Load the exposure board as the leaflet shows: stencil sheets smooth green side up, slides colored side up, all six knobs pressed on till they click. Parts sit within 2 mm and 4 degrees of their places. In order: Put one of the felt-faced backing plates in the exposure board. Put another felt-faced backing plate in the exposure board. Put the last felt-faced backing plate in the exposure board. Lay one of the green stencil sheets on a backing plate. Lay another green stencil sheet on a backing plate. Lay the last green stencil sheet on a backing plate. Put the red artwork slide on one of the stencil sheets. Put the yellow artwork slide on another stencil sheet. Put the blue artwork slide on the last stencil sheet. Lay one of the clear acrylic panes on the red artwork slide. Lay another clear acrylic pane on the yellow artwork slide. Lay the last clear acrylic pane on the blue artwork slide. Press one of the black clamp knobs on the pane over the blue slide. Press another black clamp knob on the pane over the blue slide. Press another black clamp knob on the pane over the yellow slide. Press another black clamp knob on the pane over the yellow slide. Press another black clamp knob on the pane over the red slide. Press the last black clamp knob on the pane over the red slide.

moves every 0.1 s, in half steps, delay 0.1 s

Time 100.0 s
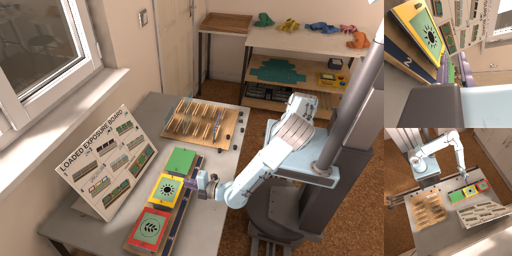C541 R490698409410515541494403522018e575617398

R530422581451546510500
R532452586448548511500
R533484585451546510500
R533500583450548507500
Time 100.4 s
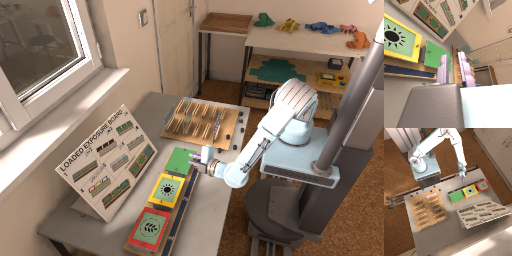C541 R497684427426527561515417554018e574600412

R534506585450548507500
R533508583451548505500
R535508584451550505500
R534506581454550504500
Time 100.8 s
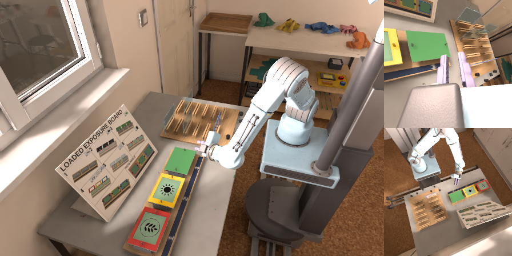C541 R504685444448549570542443571018e570590427

R533506578454550502500
R533506578454550502500
R534504576454552502500
R534504576454554502500
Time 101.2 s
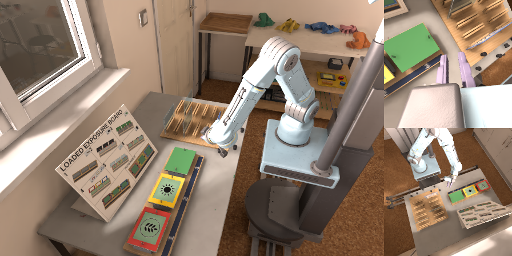C541 R512687462472571565570469564018e568581446

R532504576457552502500
R534504576459554502500
R534504576458556504500
R533504574460556505500
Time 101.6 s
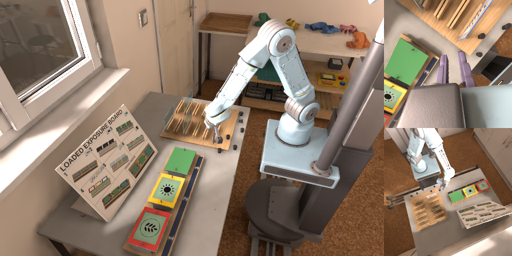C541 R520688478493589546592488537018e570575464

R530502572462554506500
R530502572462554506500
R528502571463554507500
R525504563468550507500
